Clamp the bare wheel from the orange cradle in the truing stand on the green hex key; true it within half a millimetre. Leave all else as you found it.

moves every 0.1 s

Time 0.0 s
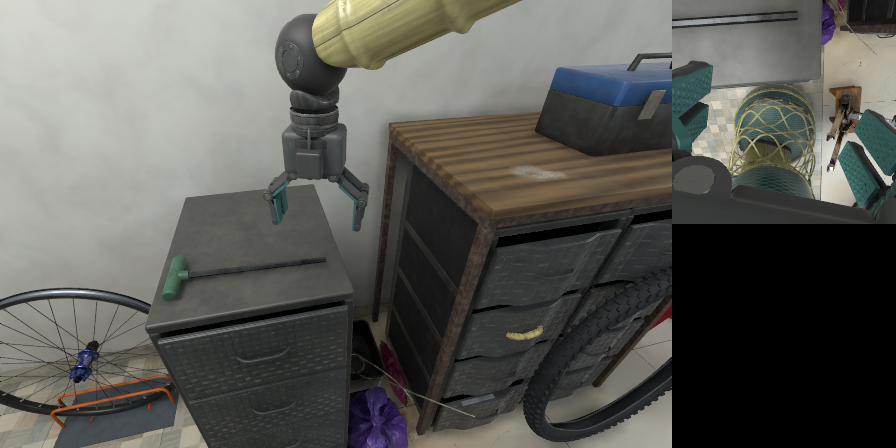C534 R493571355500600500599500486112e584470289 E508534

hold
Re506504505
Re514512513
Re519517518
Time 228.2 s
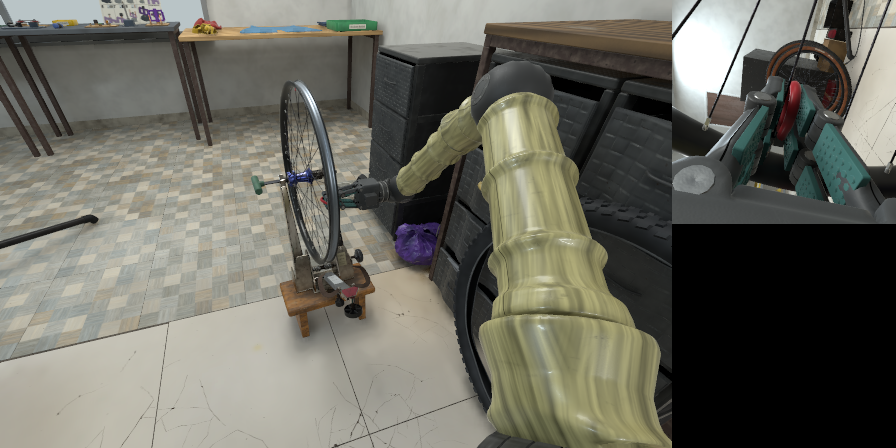C536 R496621446404500471503599489012e569534381 E467536

R499500500500500500517
hold
hold
hold
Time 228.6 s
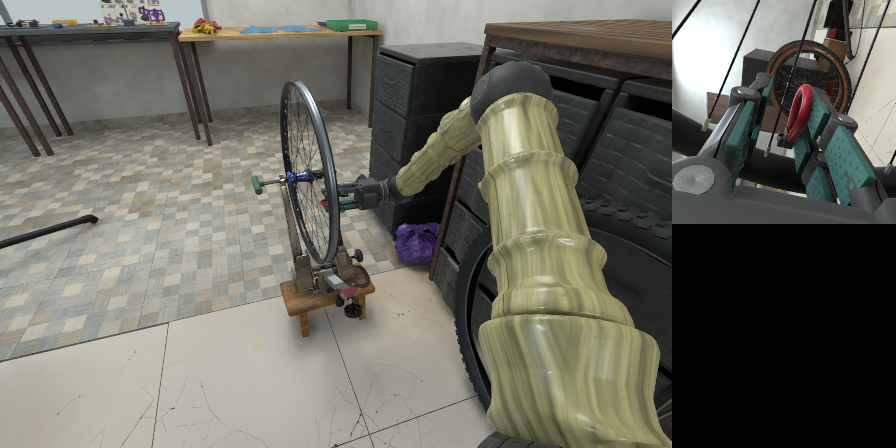C536 R495621446404500471503599489029e569534381 E467536

hold
hold
R510499503
R519501505
R518512505503500501500e510513502
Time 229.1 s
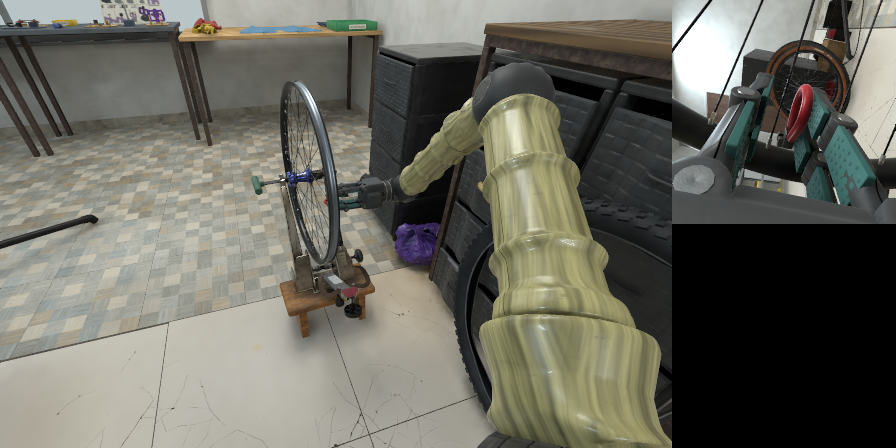C536 R500622447404500471503599489029e571535381 E467536

R510524503506500502500
R505532502508501503500
R502535500509501503500
R501535500509500502500e498528508
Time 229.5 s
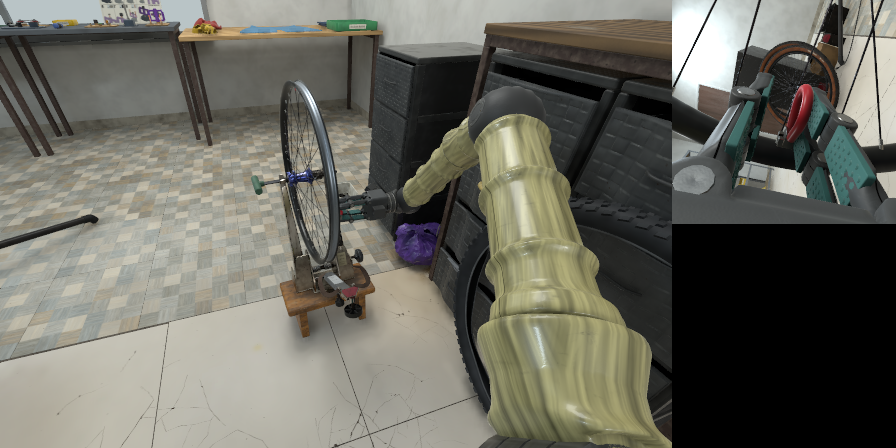C536 R503634448404499472499600500029e571545384 E467536

R501535500508500502500
R497529499507500502500
R491523496506500502500
R487512495
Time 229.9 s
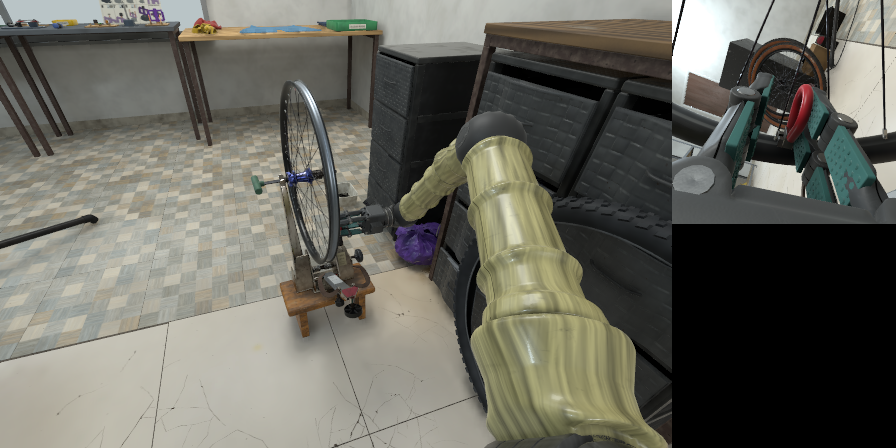C536 R501647448404499471496599511029e569555387 E467536

R486503495
R487498496
R489498497
hold
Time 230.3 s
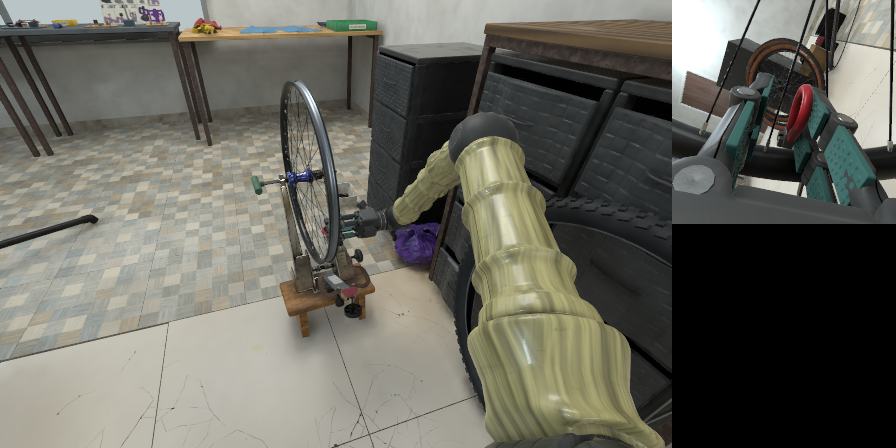C536 R496648446404499471496599511029e566555388 E467536

R498499499
hold
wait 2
R501499500
hold
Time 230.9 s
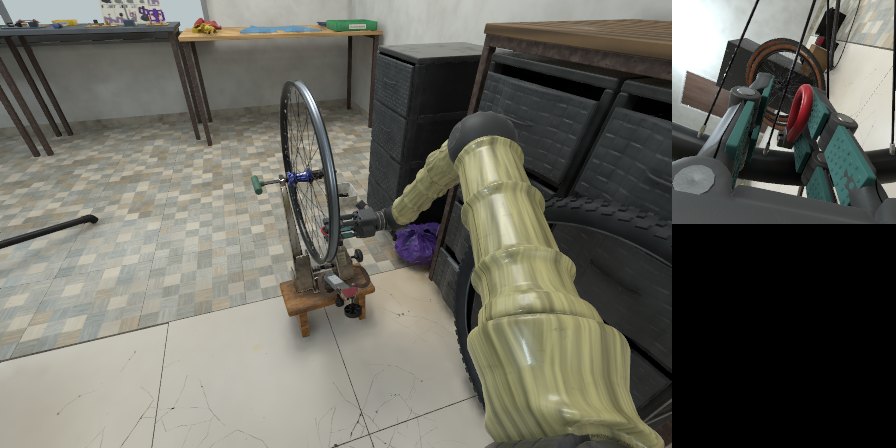C536 R496648446404499471496599511029e566555388 E467536

R501499500
hold
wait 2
R500500500500500500483
hold
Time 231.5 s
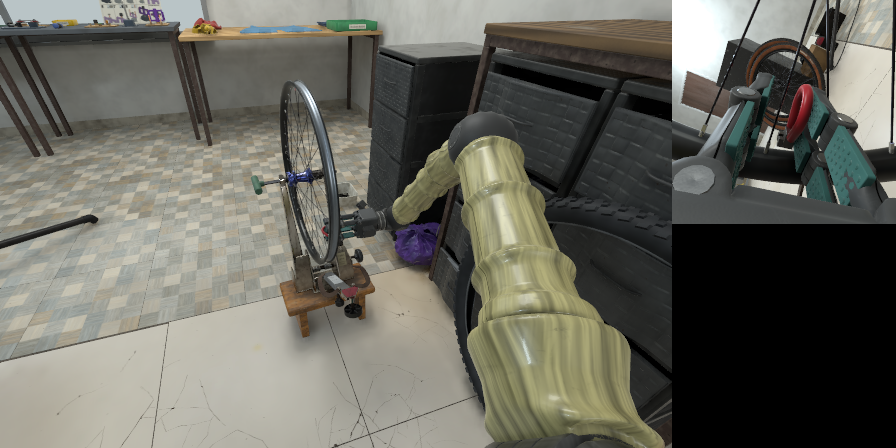C536 R496648446404499471496599511026e566555388 E467536

hold
hold
hold
hold
R498499499
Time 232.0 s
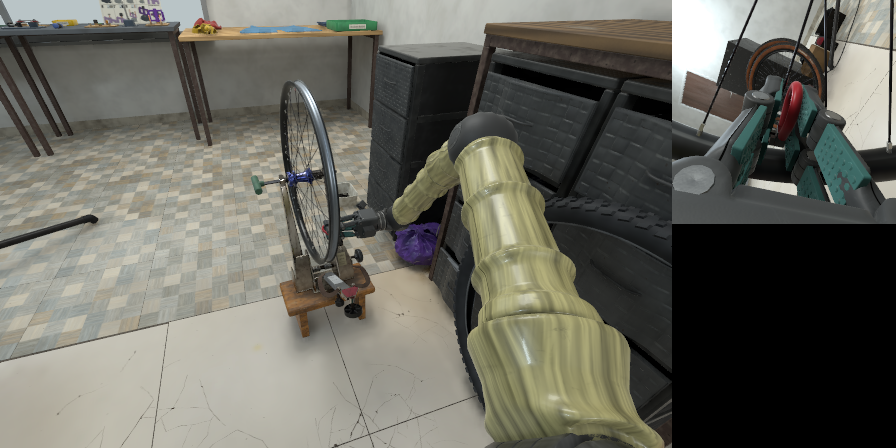C536 R496648446404499471496599511015e566555388 E467536

R497499499
Re503499499
R498499499
hold
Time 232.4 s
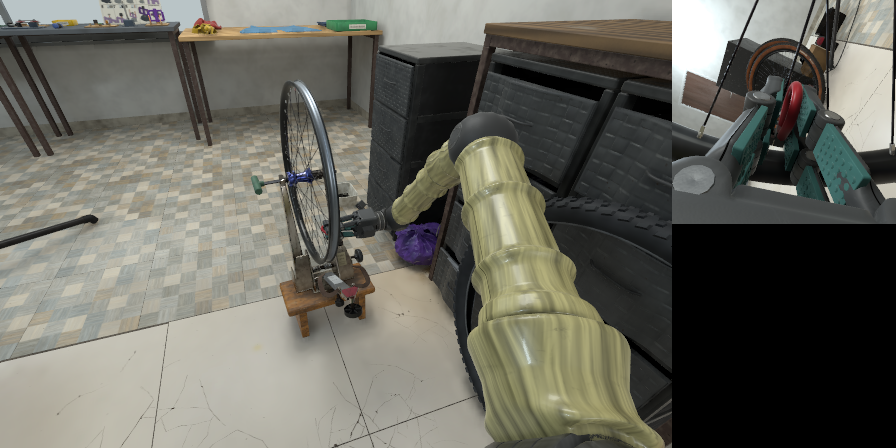C536 R495648446404499471496599511013e566555388 E467536

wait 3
R499499499
hold
hold
R500489497496500498493
R500479495492500497493
R500470495489500496493e506474493
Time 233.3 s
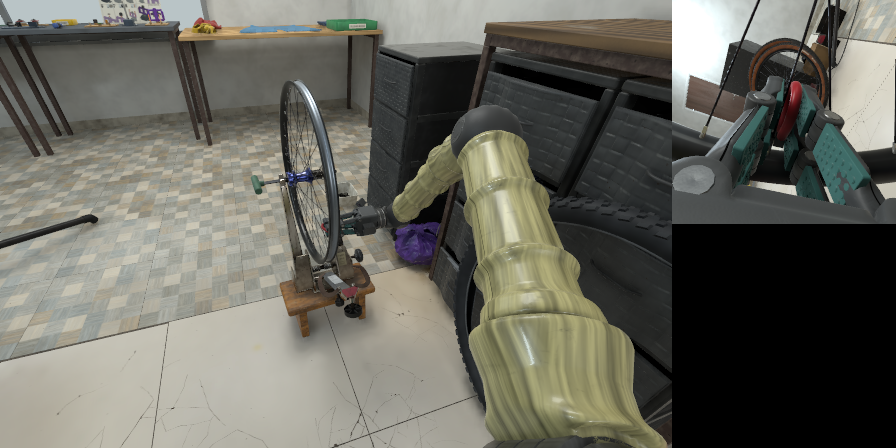C536 R496644445404500471498600505012e567551387 E467536

R500468497487500495500e506471491
R499466498486500494500e502470491
R499465499486500494500e499470491
R498466501486500495500e498474492
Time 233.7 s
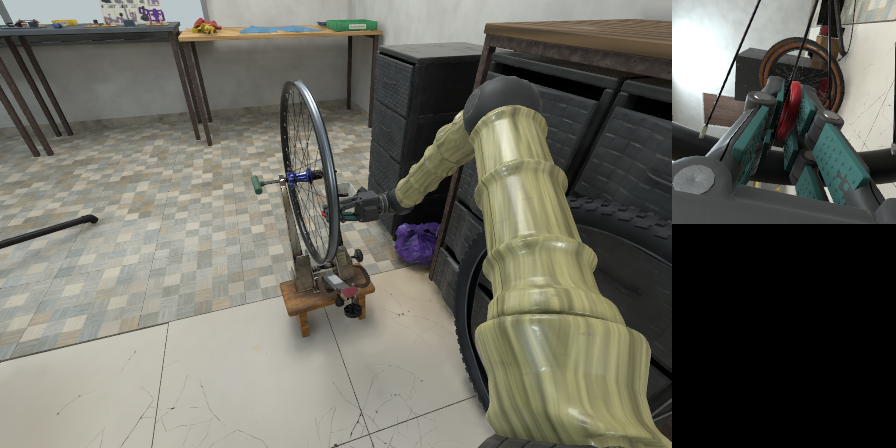C536 R496630444404502471506599485012e568538383 E467536

R497467503487500495500e497477493
R497471504488500496500
R497476503490500497500
R498487502494500498500
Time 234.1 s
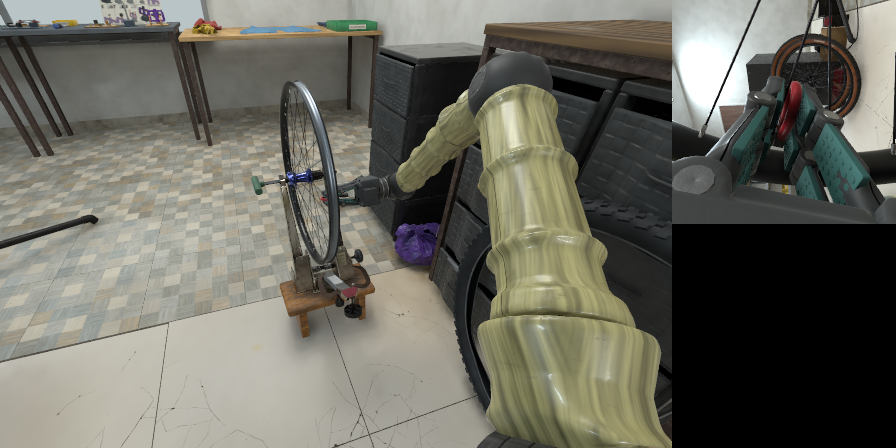C536 R496619446404502471511595470012e567530380 E467536

R498495501
hold
hold
R498498499
